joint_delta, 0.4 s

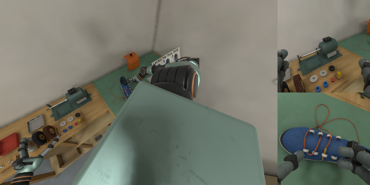R joints -30 62 87 98 -36 -16, 390 -492 933, 46 30 -84, 88 -27 39, 59, tips 0 -45 144, 12 31 132, -12 31 132. L joints 5 12 87 86 -53 -1, 589 133 1075, 62 -76 -19, -78 -58 -20, 126, tips 0 75 145, 12 -74 147, -12 -74 147. Torso joints 901. Base. Head -62 57. Camera 85 -63 1649, 25 -48 -84, -89 -46 0

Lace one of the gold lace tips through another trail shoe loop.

R501497470570498871468t500517486i500483499m500483499 B500500500 E501500
